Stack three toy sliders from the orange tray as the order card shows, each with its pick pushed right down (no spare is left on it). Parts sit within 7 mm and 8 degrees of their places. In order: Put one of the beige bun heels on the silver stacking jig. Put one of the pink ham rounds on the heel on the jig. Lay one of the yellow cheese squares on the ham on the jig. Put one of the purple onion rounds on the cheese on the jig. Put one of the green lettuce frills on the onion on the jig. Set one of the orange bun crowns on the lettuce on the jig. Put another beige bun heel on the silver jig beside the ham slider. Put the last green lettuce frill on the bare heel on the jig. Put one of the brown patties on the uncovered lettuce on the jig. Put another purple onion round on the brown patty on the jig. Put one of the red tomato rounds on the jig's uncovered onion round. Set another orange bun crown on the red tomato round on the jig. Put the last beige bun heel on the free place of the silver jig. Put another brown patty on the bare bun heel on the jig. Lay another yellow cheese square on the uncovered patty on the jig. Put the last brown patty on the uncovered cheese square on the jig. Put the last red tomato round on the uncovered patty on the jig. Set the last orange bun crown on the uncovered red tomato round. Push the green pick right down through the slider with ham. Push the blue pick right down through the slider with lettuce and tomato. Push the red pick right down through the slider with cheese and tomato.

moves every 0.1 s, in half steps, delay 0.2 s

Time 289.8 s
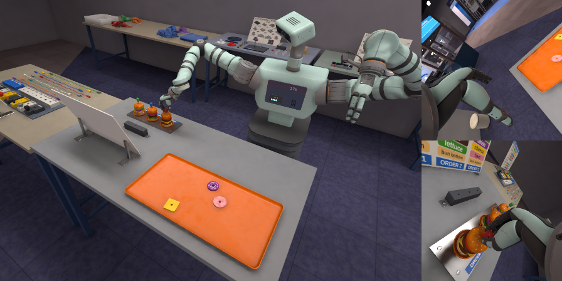C538 R441668536499600504406498535009t513527604i518549606m504548604e487596591 L608586403500600500544500590081t513510603i518411604m503410605e683577439

Ri499491497
Rt501505499i500496499
Rt500499500i501500500m500501500
Ri500501500
Rt500498500i500502500m500502500
Rt500498500i499502500m500503500
Rt500497500i500503500m500504500
Rt500495500i500508500m500507501
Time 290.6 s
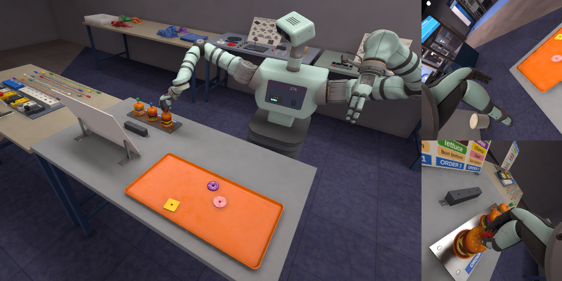C538 R441668536500600504406498535012t513525604i518551606m504549604e487596591 L608586403500600500544500590081t513510603i518411604m503410605e683577439

Rt500497500i500506499m500507501
hold
hold
Rm499501500
Rt500499500
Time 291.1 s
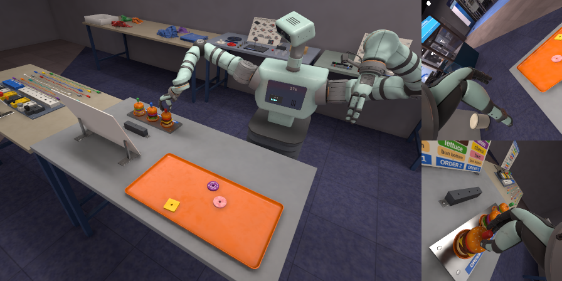C538 R441668536500600504406498535024t512521604i518558605m504557605e487596591 L608586403500600500544500590081t513510603i518411604m503410605e683577439

R503486503t500497500i500502500m500503500
R503470503t500499500i500501500m500501500
R510448502t500494500i500506500m500506500
R524428503498500500500t500489500i500511500m500511500
R545428508496500499500
R567442510496500499500
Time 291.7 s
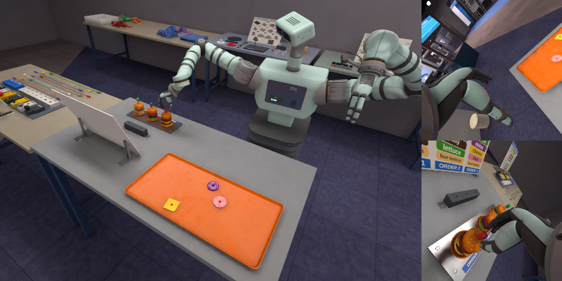C538 R441662536499600504406498535030t512518604i518561605m503561605e489596593 L608586403500600500544500590081t513510603i518411604m503410605e683577439

R567458510496500499500e529484525
R553474509e523482517
R536488506
R518494502
R508496502
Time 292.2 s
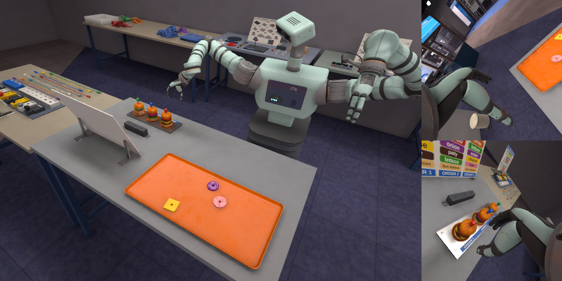C538 R457648538499600501406499534049t512508604i518570605m503571605e497593602 L608586404500600500544500590081t513510603i518411604m503410605e683577439

R503496503498500500500
hold
hold
R502498500
hold
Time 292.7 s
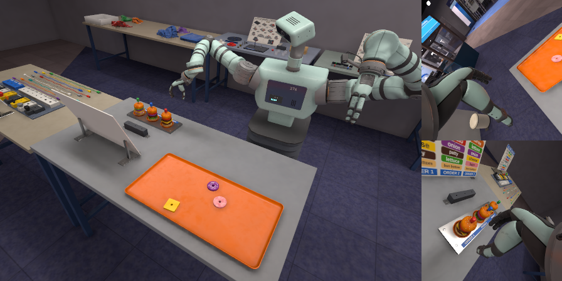C538 R458648538500600500406500535050t512508604i518570605m503571605e498593603 L608586403500600500544500590081t513510603i518411604m503410605e683577439

hold
hold
hold
hold
hold
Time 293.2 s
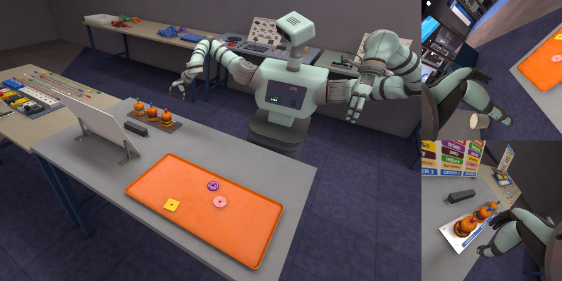C538 R458648538500600500406500535050t512508604i518570605m503571605e498593602 L608586403500600500544500590081t513510603i518411604m503410605e683577439

hold
hold
hold
hold
hold
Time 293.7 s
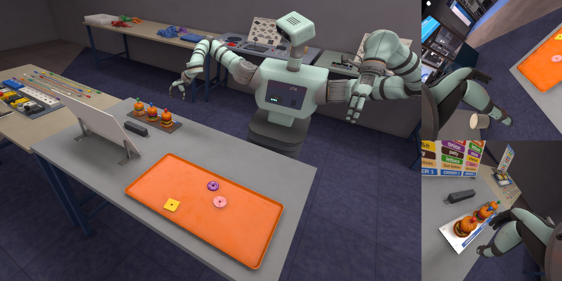C538 R458648538500600500406500535050t512508604i518570605m503571605e498593602 L608586403500600500544500590081t513510603i518411604m503410605e683577439

done
